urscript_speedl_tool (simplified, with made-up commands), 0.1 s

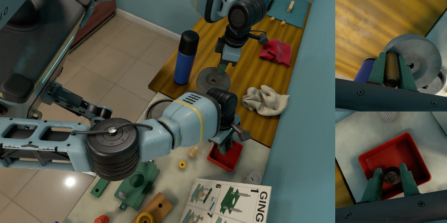R 250 617 206, 34 88 -33, -69 0 -72, 30. L 227 496 455, 1 100 1, -20 1 -98, 20. Base. Camera 665, 7 87 48, 100 -8 0

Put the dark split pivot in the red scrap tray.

right: speedl(in_tool([0.000, 0.000, 0.000, 0.00, 0.00, 0.00]), a=5)
right: rq_move(186)
left: speedl(in_tool([0.000, 0.000, 0.000, 0.00, 0.00, 0.00]), a=5)
left: rq_move(255)
set_base([0.000, 0.000, 0.00])
